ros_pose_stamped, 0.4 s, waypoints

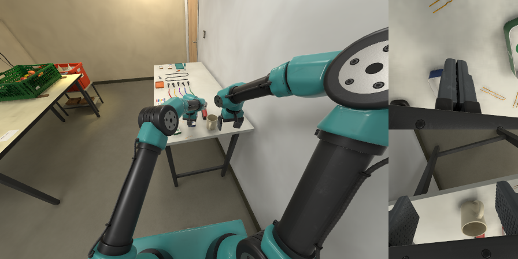R 527 -270 216, 0 0 -100, 0 100 0, 94. L 745 -85 58, -1 0 -100, 36 93 0, 1. Camera 51 -12 685, 71 -10 -70, -15 -99 0
right_pose: {position: {x: 0.5267, y: -0.2696, z: 0.2162}, orientation: {x: 0.000, y: 1.000, z: 0.000, w: 0.000}}
right_gripper: {position: 0.0940}
left_pose: {position: {x: 0.7451, y: -0.0853, z: 0.0578}, orientation: {x: -0.181, y: -0.983, z: -0.001, w: 0.007}}
left_gripper: {position: 0.0007}

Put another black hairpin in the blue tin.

right_pose: {position: {x: 0.5268, y: -0.2697, z: 0.2160}, orientation: {x: 0.000, y: 1.000, z: 0.000, w: 0.000}}
left_pose: {position: {x: 0.7928, y: -0.0988, z: 0.0557}, orientation: {x: -0.042, y: -0.999, z: 0.000, w: 0.001}}
left_gripper: {position: 0.0000}
